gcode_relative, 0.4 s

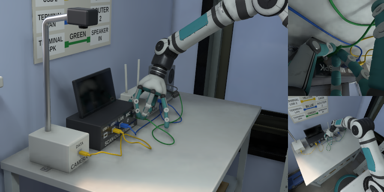R 729 40 903, 11 45 -89, 2 89 45, 6, tips 0 -14 145, 90 -29 145, 7 6 146, -5 7 144, -89 -30 145. Camera 127 1145 1376, 45 -84 -30, -87 -49 5

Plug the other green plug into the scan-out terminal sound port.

G91 G1 X0.4 Y0.0 Z0.5 A0.0 B0.0 C0.0 S0.0
M100 (middle) -1.1 0.2 0.0
